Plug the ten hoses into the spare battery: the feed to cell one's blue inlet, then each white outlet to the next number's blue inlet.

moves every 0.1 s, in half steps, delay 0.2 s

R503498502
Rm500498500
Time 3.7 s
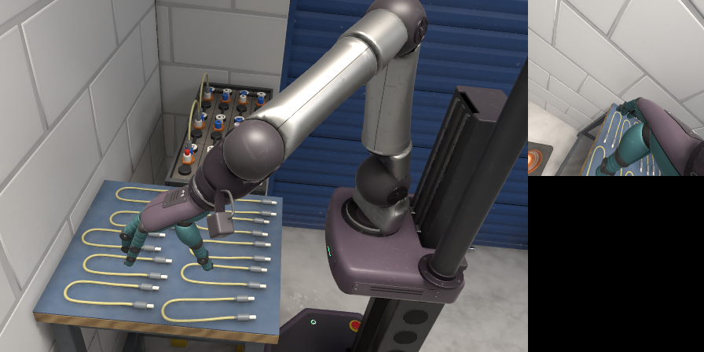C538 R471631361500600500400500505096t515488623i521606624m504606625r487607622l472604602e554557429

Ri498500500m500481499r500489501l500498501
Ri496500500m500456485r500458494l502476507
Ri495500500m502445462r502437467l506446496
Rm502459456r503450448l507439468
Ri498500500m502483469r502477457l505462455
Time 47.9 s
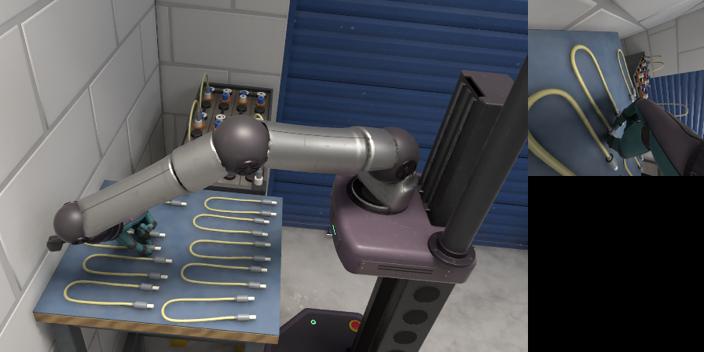C538 R445695426555584503494500600002t515535624i516560625m506544568r491540560l479539554e496603402

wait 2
Rt501510497i501491497r500501499l500501499
Rt501511496i501489496m500501499
Rt502512496i502488496r500501498l500501499
Rt501512496m500500498r500501498
Rm500500499l500500499
Rr500501499l500500499
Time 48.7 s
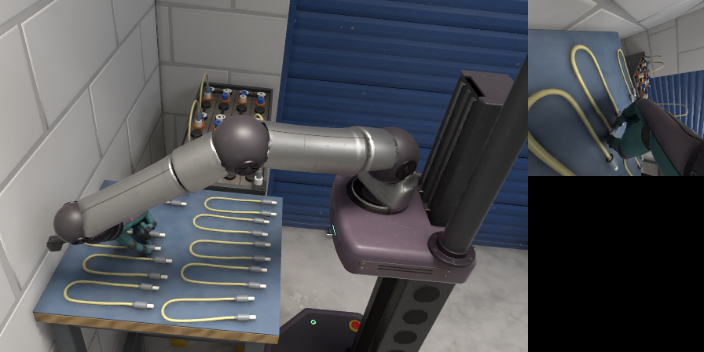C538 R445695426555584503494500600002t515535624i516560625m507545564r490541557l478541552e496603402

hold
hold
R502484501500498503500
R503468500499496504500
R502444497497494510500
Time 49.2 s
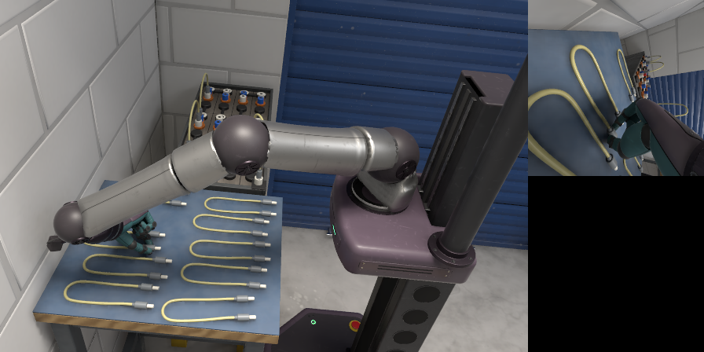C538 R445695426555584503494500600002t515535624i516560625m507545563r490542556l478542551e496603402

R502426497496490515500
R500408503492488521500
R500398510488486526500
R497386520481486531500
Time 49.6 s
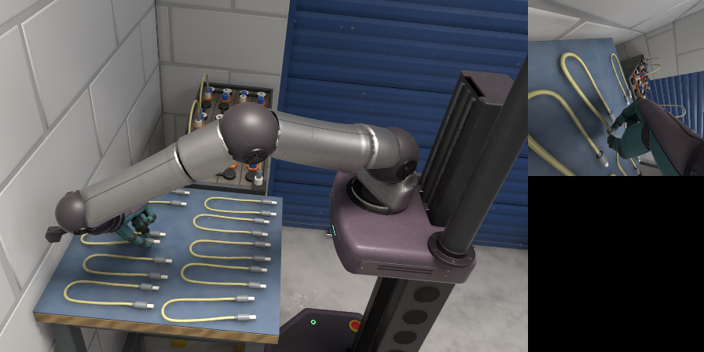C538 R445689426551586504492501600002t515535624i516560625m507545563r490542556l478542551e499596401

R497380530478486536500
R495374544470484543500
R495372554467482547500t503512496
R498376566465482549500
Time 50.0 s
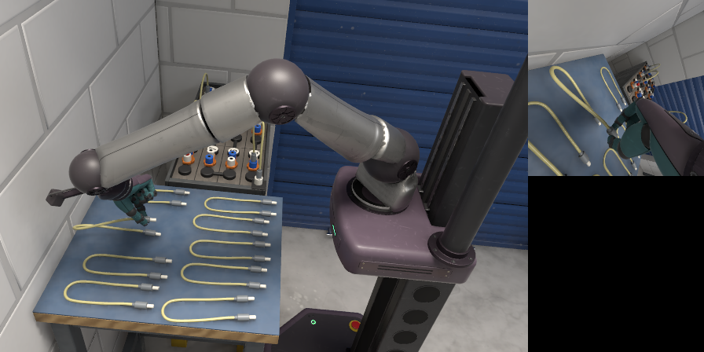C538 R443671428535594499483508598002t514535624i516560625m507545563r490542556l478542551e508577403

R502382574465484549500
R510390586468486546500
R519394597469488547500
R533398615471488545500
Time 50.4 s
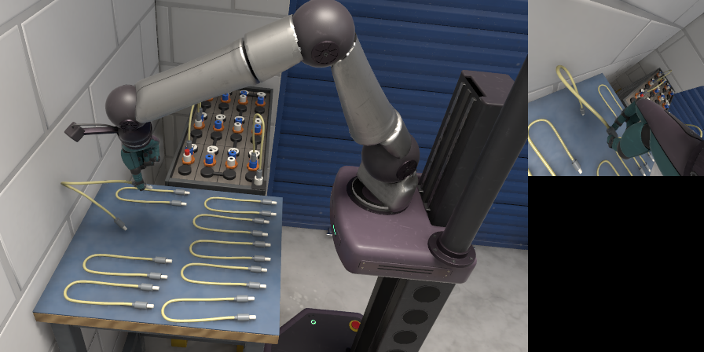C538 R442653437512598483471520593002t515535624i516560625m507545563r490542556l478542551e523557413

R545400629472490547500
R555406639477492543500
R561414641481494541500
R568426642484496538500
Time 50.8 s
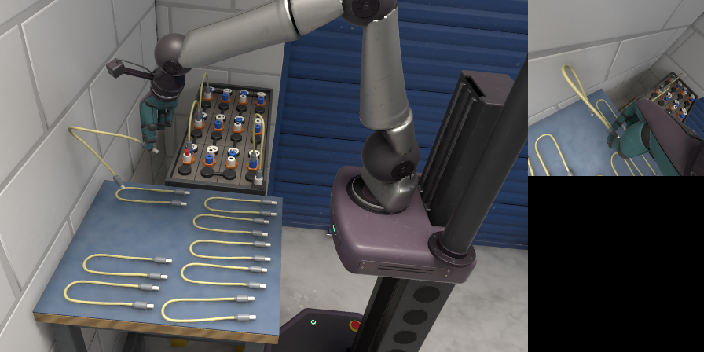C538 R444639451493595469461526588002t516535624i516560625m507545563r490542556l478542551e540545427

R573438638486496535500
R577452631489496532500
R580466623493496530500
R586480618494498528500
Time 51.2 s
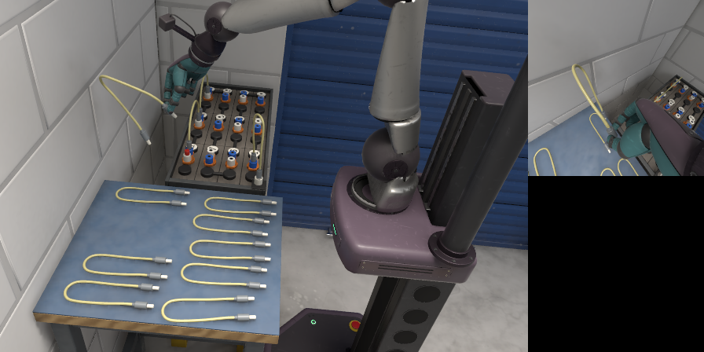C538 R454626474474587459452526584002t516535624i516560625m507545563r490542556l478542551e555540437

R594496614495498526500
R604514611497498528500
R612532607498498526500
R623552603501498526500
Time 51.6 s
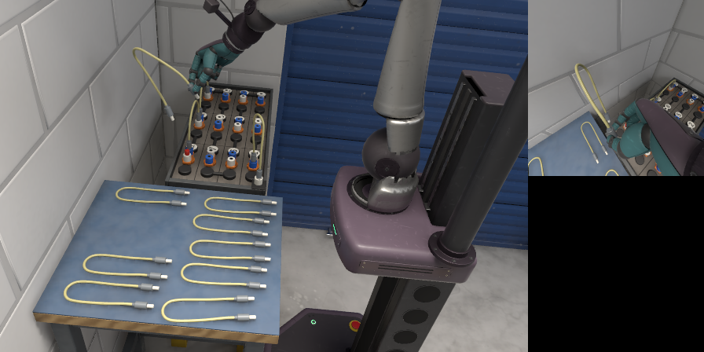C538 R466623492462581455448522582002t516535624i516560625m507545563r490542556l478542551e562539440

R628568597502500524500
R626588588505500524500t501511497
R619604578506500522500
R605618564507500520500
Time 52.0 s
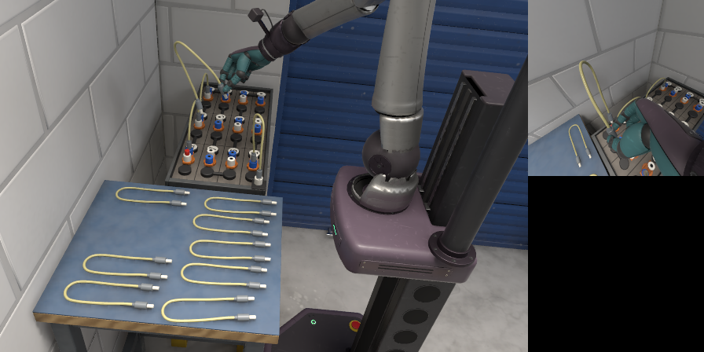C538 R482629506454576454445517582002t516535624i516560625m507545563r490542556l478542551e561539445

R589626552507502518500t501514495i502485494
R567626538506502515500t501517494i502482493
R551622526505502514500t502520493i503480492
R535620514504502511500t502523491i504478490
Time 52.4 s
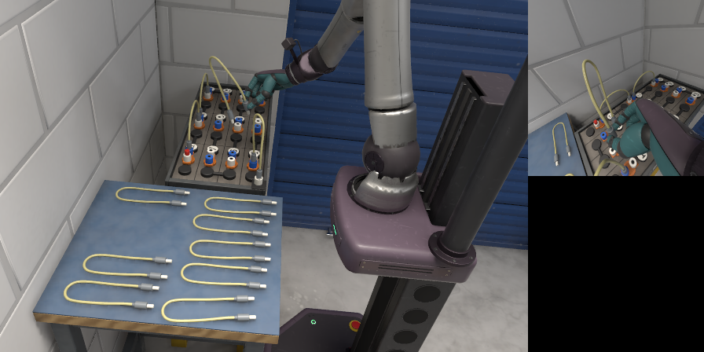C538 R499648517445571456444508582002t516535624i516559625m507545563r490542556l478542551e554544460

R524618505504502511500t502515495i503485495m500500499r500501499
R513610500504502508500t501511497i501488496
R506596495504502508500
R502576494t503511497
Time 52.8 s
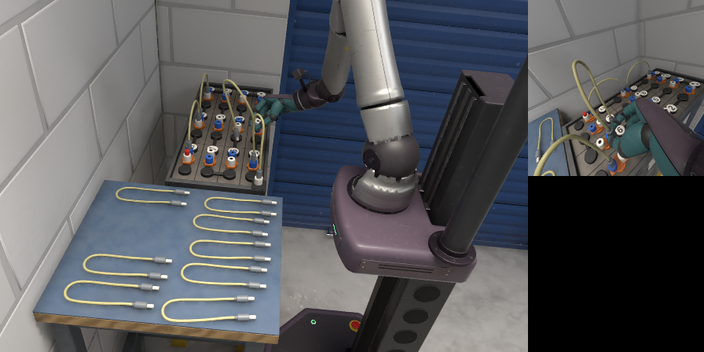C538 R504667520440568457444503583001t514536624i519559625m507545563r490543556l478542551e547553479

R500556493502502504500t503512496r499500500
R501534496
hold
hold
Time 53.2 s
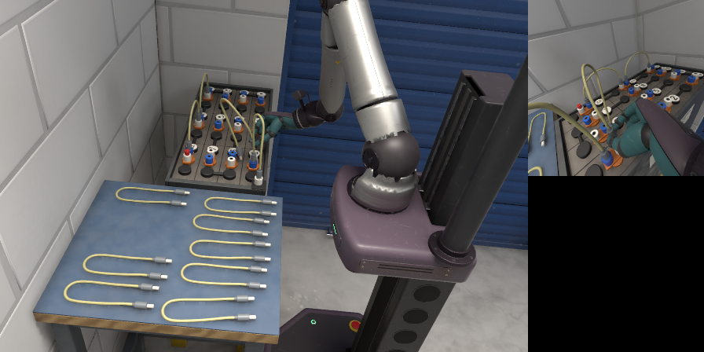C538 R505678519438567459445500583002t515535624i516559625m507545562r490543555l478542551e544563491

hold
hold
hold
hold
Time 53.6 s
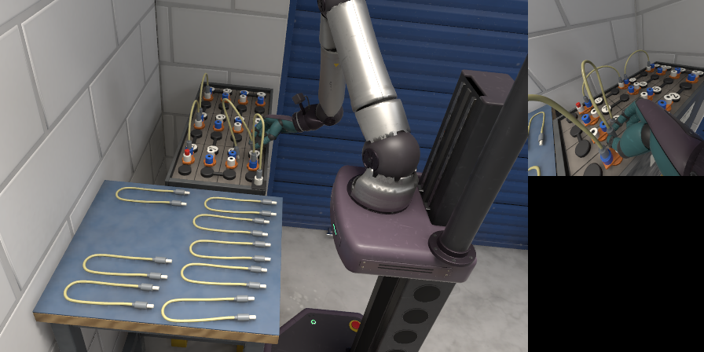C538 R504680519438567459445500584002t516535624i516559625m507545562r489543555l478542551e543565492

hold
R501498496
hold
hold
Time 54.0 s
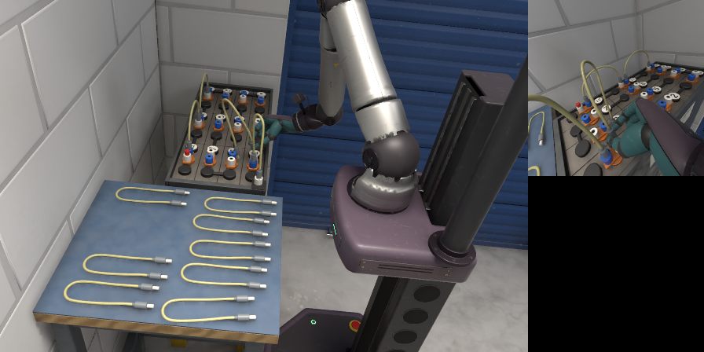C538 R504680519438567459445500584002t516535624i516559625m507545562r489543555l478542551e543565492

hold
hold
R503502500503500502500
R504506498505498504500
R506510499506498505500t501511496i502489496
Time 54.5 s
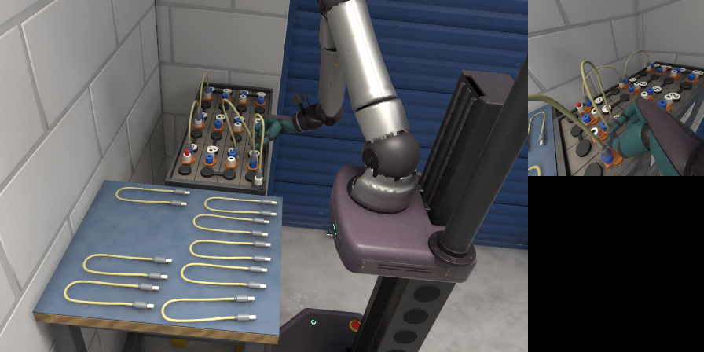C538 R504680519438567459445500584002t516535624i516559625m507545562r489543555l478542551e543565492

R504512498
R504512498
R504510498502500501500
R507508500
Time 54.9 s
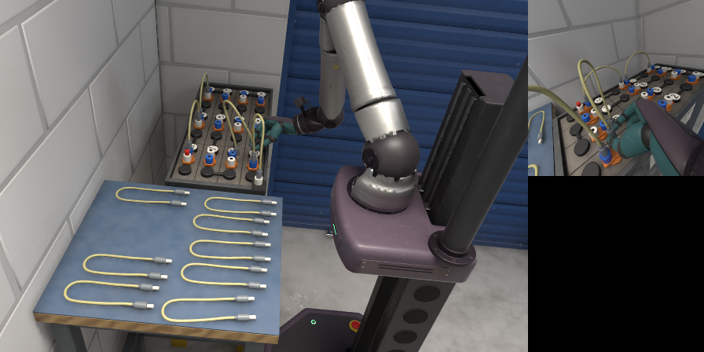C538 R505681519437567460444497583002t516535624i516559625m507545562r489543555l478542551e543567494

R512504504
hold
hold
hold
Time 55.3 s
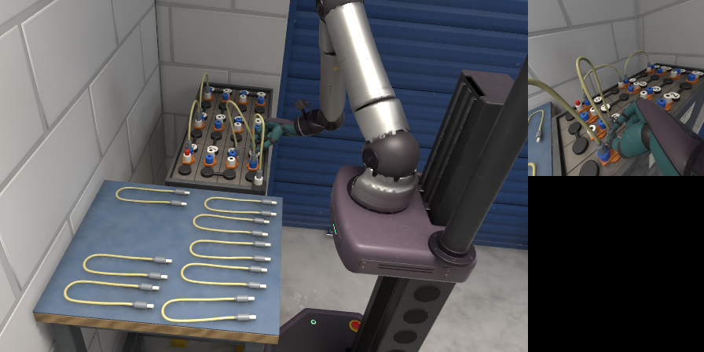C538 R505683519437567461444496583002t516535624i516559625m507545562r489543555l478542551e543568495

Rt501513496i502487496m500500501
Rt500516495i502485495
Rt501518494i503482493
Rt501520492i503480491
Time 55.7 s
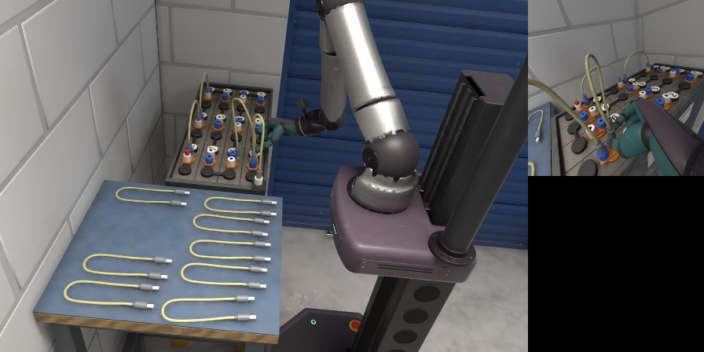C538 R506683520436567461444496583002t516535624i516559625m507545562r489543555l478542551e543568496

Rt502521492i504478491
Rt502524490i504477489
hold
Rt501517494i500484493
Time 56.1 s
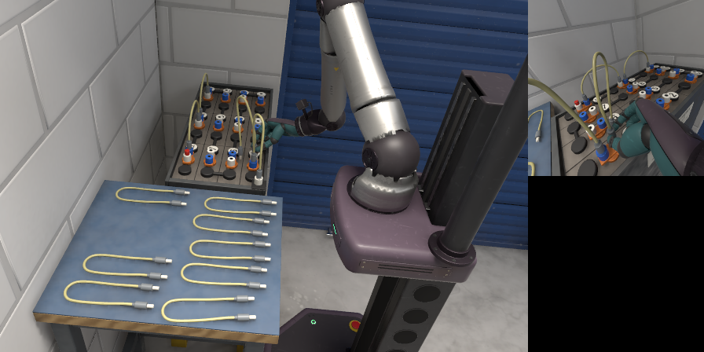C538 R506683520437567461444496583001t515536624i517559625m507545563r489543555l478542551e543568496

Rt502519493i499482492
R500500500t503523491i500478490
R500504500t504527488i503474488
R501508498t503520492i501482492m500500499
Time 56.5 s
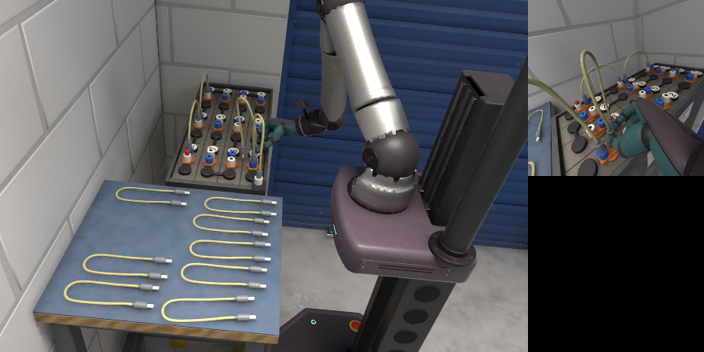C538 R506683520437567461444496583001t515535624i517559625m507545563r489543555l478542551e543568496

R500512500t503522491i501479491
R501516498t504525489i503476489
R501518498t503527488i504474487
R501518496
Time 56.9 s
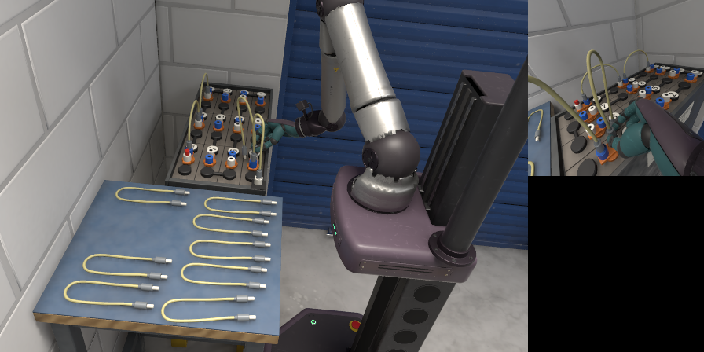C538 R506683520436566461444496583001t516536624i516559625m507545562r489543555l478542551e543569496

R501514496m500500501
hold
hold
hold
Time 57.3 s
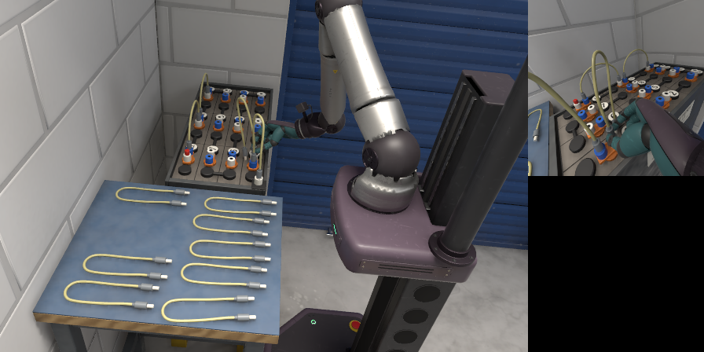C538 R506685520436566461445495583001t518536624i518559625m507545562r489543555l478542551e543571498

hold
hold
R500502497t499514495i501486495
R500494497t500499500i500499500
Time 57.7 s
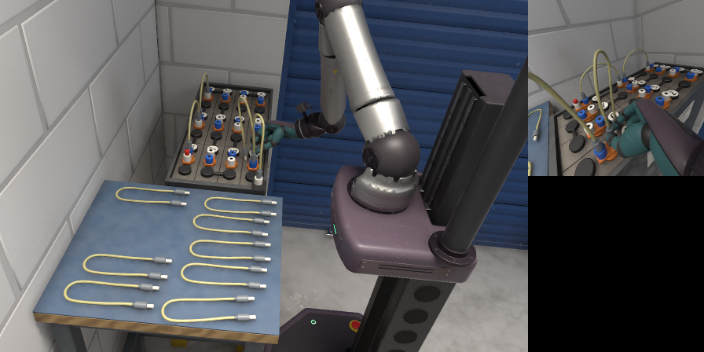C538 R506685520436566461445495583001t518536624i518559625m507545563r489543555l478542551e543571498

R498484499497500498500t500498500i500502500
R496474499495500496500t500497500i500503500
R493466500495500496500
R493466500496500495500
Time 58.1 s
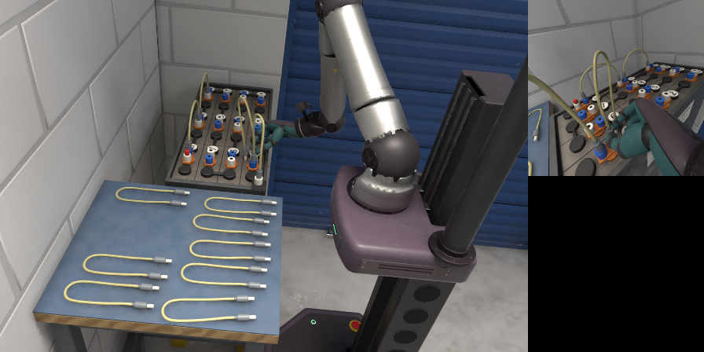C538 R506684520437566460445497583004t518534624i517561625m507545563r489543555l478542551e543570497

R496476499i500499500
Rt500498500m500500501r500499501l500500501
Rt499498500i499500500m500499505r500498504l501499504
R501496498t498498500i499502500m500500506r501497505l500499503
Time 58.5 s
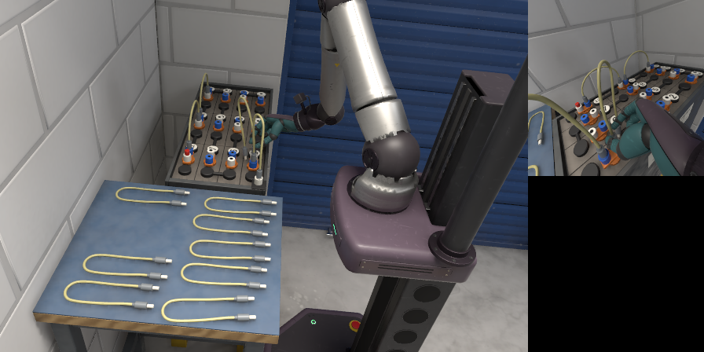C538 R505680520438567459445499583006t518532624i517562625m507545563r489543555l478542551e543565493

Ri498502500m500500506r500499506l501498505
Rt498499500m500500502l500500503
Rt498504500i499497500m499499505r500500505l501499505
hold
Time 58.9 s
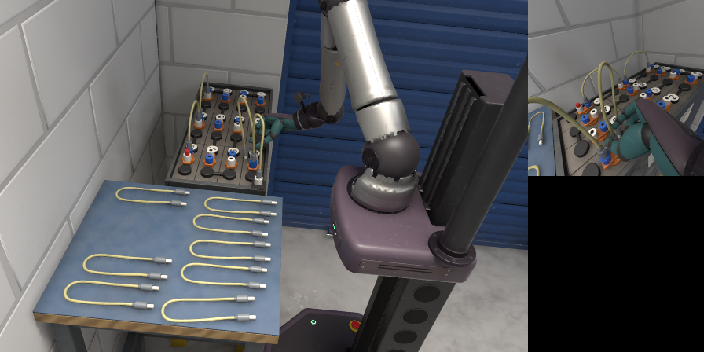C538 R505679520438567459445500583009t516530624i516563625m507544569r490540562l478540556e544565492

R502498497i500496500
Rt500504500i500496500r500500501
Ri500496500m500500501
Rt500503500i500495500
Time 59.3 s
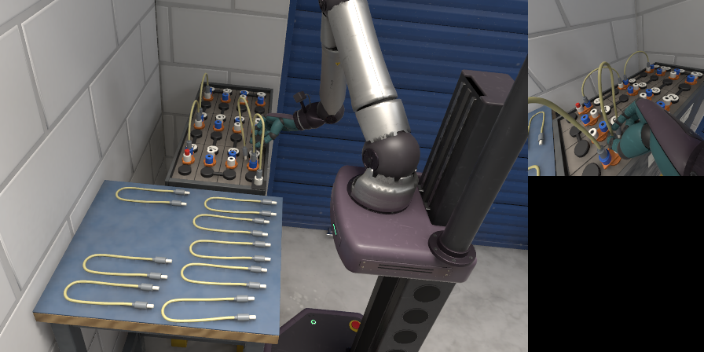C538 R505679520438567459445500583003t515534624i516560625m506543574r490540566l479539559e544565492

R501500498t500504500i501495500
R501504498i501495500
R501510498t500501500
R501516496t500508497i501491497m500500499r500500499l500500499
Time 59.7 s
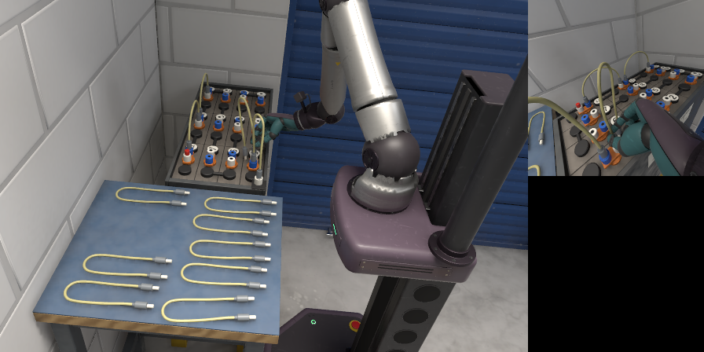C538 R505679520438567459445500583000t515537625i516556626m506543574r490540566l479539560e544564492

R502522494t501516495i503484494m500500497r500500497l500500497
R502526494t501522491i504478490l501500497
R502530494m500500497r500500497
R502532494t500521492m500500497r500500497l501501498
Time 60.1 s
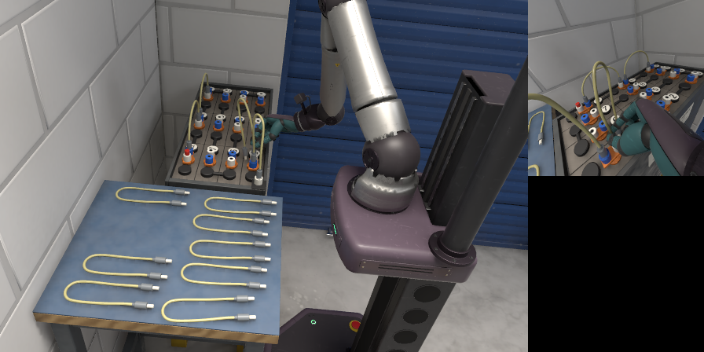C538 R506680520438567459445499583000t518538624i518555626m506543572r490540564l478539558e543565493

R502536494m500500497l501501498
R502534494498500496500m500500497r500500497l500500498
Rm500500497l500500498
R499518494m501500497r500501497l500500498
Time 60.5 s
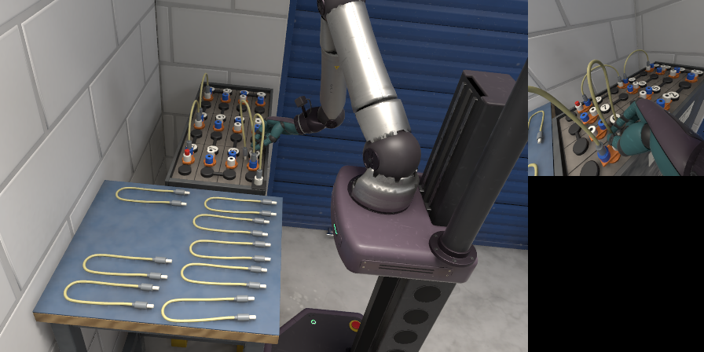C538 R506681520437566459445498583000t517538624i516555626m506543569r490540561l479540555e543567495

R498508496
R500502497m500500497r500501498l500501498
R498496499
hold
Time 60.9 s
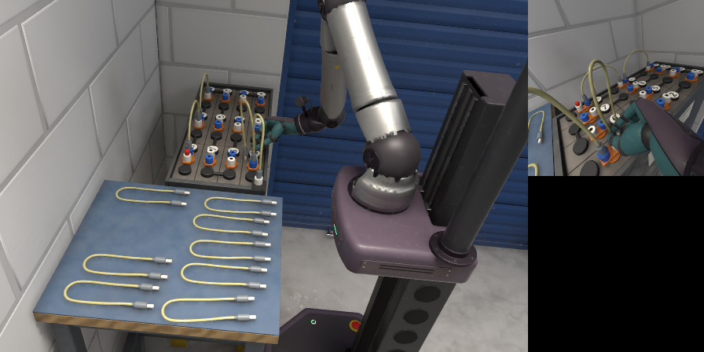C538 R506681520437566459445499583000t516538624i516555626m507544566r490541558l479540553e543567495

R498498499m500501499r499501499l500501499
hold
Rm500501499r500501499
Rr500501499
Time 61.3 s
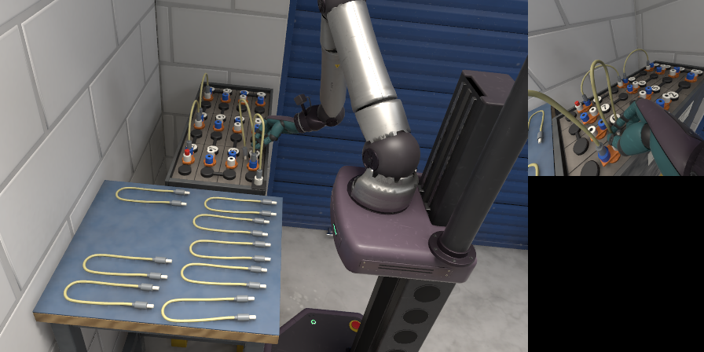C538 R506681520438567459445500583000t516538624i516555626m506544563r490542556l478542551e544566494

hold
R500500500
R506498505500496500500t500514495i502485494m500500502r500499502l500499501
R513498512500492497500t499501499i500499498m500499504r500498506l501498506
R517500523499486494500t499492500i499509499m500497508r500497507l501498505
R517502533500482490500t499490500i499510499m500499508r500499507l501499507
R509508542498476486500t499491500m500500506e484518511
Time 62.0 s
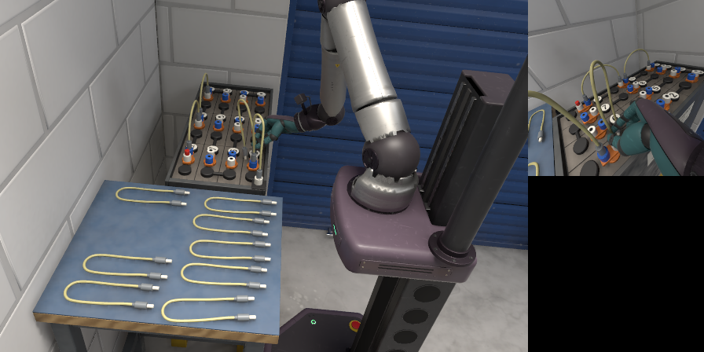C538 R506681520439567458444500583000t516538624i516555626m506545564r490542557l478541551e544566494

R495514544498470483500t499496500m500501503r500500502l500500502
R481518538498468483500m500500502r500500502l500500501
R474518531499470484500t500501500r500500501
R473518522499474484500
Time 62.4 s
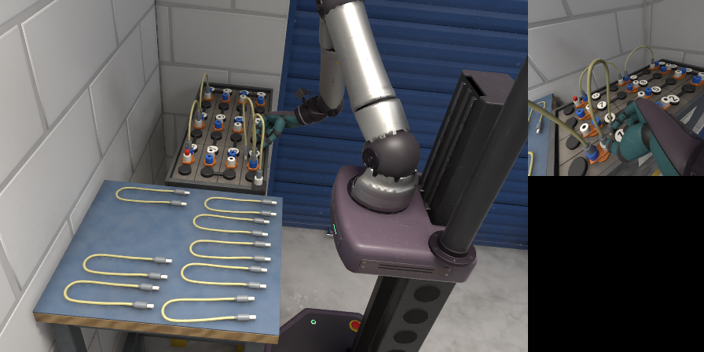C538 R508682526448570451435505575011t515528624i515565625m506544573r490540565l479539559e542568495

R474516515500478487500
R473516509500478487500
R474518505498480489500
R471520495498480489500
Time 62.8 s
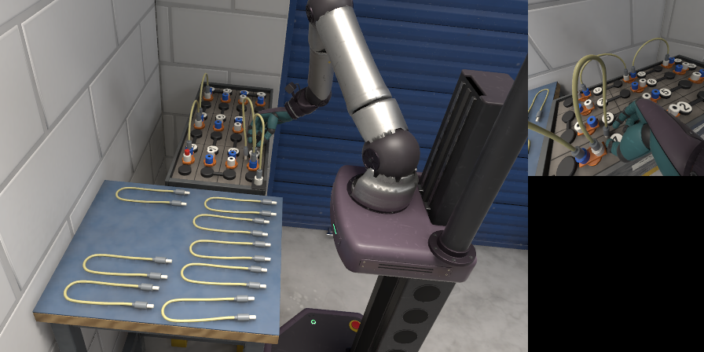C538 R505685530462573443425511565010t515529624i515565625m507543574r490540566l479539560e538572497

R470522490498480489500
R473520482498484489500
R478516479499486492500
R486508482
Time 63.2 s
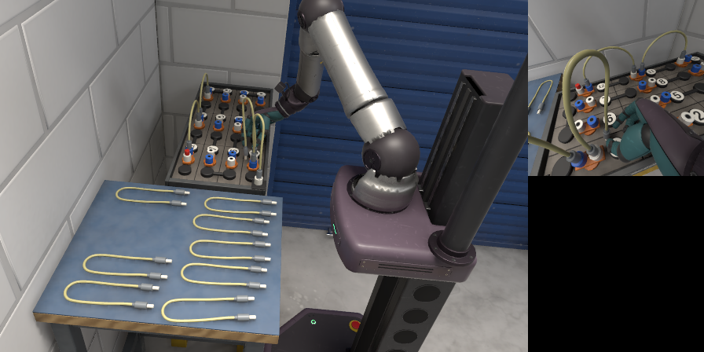C538 R501688530473575439419516556010t515529624i515565625m507543574r490540566l479539560e534576497

hold
hold
hold
hold
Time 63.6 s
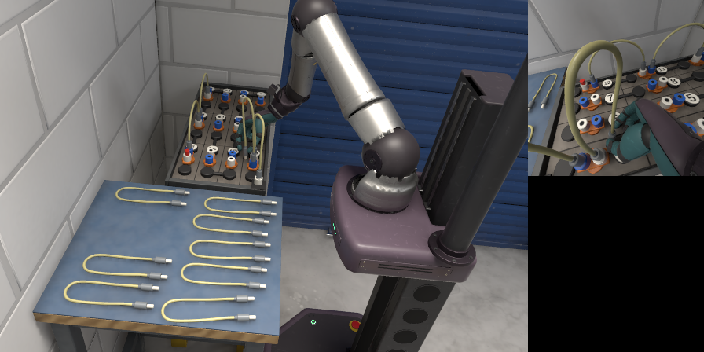C538 R498690527479575437416520551010t515529624i515565625m507543574r490540566l479539560e531577496

R506500499496498505500t500504500i500497500
R507500500493496510500
R509502502493496510500t500504500i500497500
R504500501494498508500t500504500i500496500
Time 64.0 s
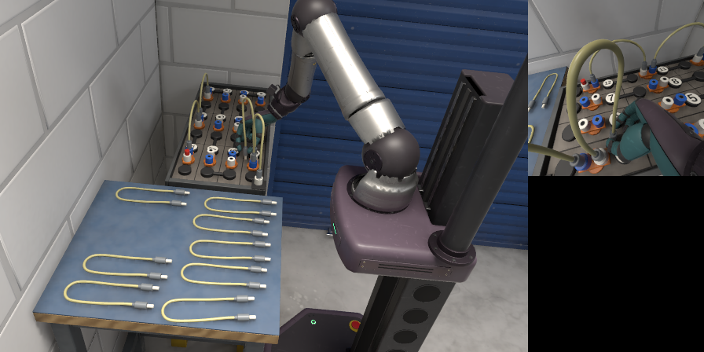C538 R498690527479575437416520551009t515530624i515565625m507543574r490540566l479539560e531577496

hold
Rt500501500i500498500
Rt501504499i501496499m500500499l500500499
Rt501510497i502490497m500500497r500500497l500500497
